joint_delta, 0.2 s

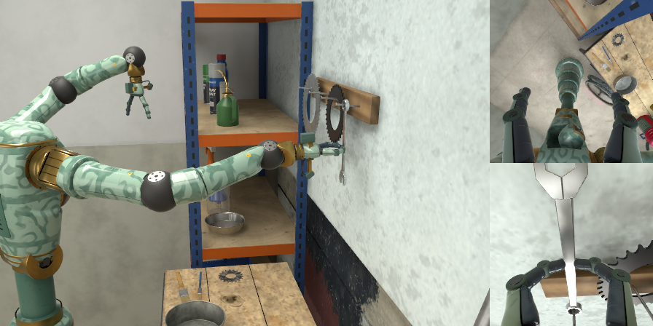R joints 59 83 -38 59 19 -20 -35, 405 -697 498, 70 -71 6, 71 71 1, 8, tips 0 -11 85, 0 7 85. L joints 123 9 -86 66 -64 111 -28, 388 -10 507, 0 0 -100, 0 -100 0, 83, tips 0 50 96, 0 -49 97. Torso joints 530. Camera -548 -1143 749, 76 59 -27, 61 -79 0

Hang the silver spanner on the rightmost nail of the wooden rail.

R503491501487496507495492t500505497i500493496 L500500500501500500501500
